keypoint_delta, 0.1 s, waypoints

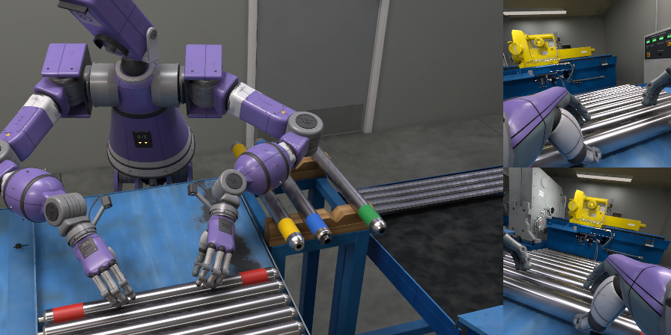R -245 866 964, 52 84 -14, 29 -33 -90, 47, tips 15 17 124, 21 78 125, 4 79 125, -12 80 122. L -96 866 1012, -39 82 -43, -29 33 90, 49, tips 15 -15 125, 21 -79 125, 4 -79 125, -13 -79 121. Base. Camera 1843, 1 50 86, 100 -2 0

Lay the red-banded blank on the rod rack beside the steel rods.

R507500480498503502501498495t500497500i500502500m500501501r500501500 L506500480500502502502498494t500501500i500500500m500499500r500499500 B500500500
